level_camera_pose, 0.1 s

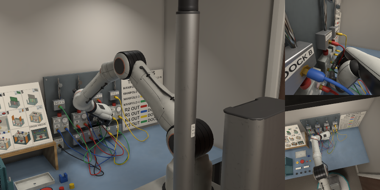R -261 558 1543, -27 84 46, 82 -5 57, 0, tips 25 52 155, 26 79 157, 9 63 95, -14 59 85, -31 57 77. Base. Camera 689, 0 25 97, 100 1 0
R435640636473584546582495557000t500500500i500500500m500500500r500500500l500500500 B500500500

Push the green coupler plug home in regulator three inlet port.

R434639636472584546582495558000t501510495i502490495l501500500
